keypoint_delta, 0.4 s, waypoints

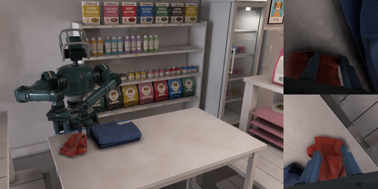R -441 651 1256, 1 100 0, -100 1 2, 39. L -373 807 1485, 0 100 -8, 98 -1 -19, 39. Base. Camera 1723, 0 33 95, 100 -1 0

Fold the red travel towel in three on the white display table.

R500500500 L496501515505500505496500507
